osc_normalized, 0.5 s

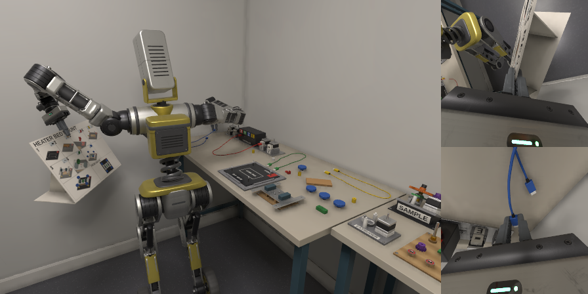R 528 -458 70, 21 -21 -95, 74 67 2, 15. L 219 420 220, -39 -33 -86, 44 75 -49, 3. Base. Camera -1192 245 573, 87 -38 -32, -40 -92 0

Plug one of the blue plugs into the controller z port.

[-0.598, -0.229, 0.174, 0.043, -0.070, -0.441, 1.00, 0.000, 0.000, 0.000, 0.000, 0.000, 0.000, 1.00, 0.000, 0.000, 0.000]
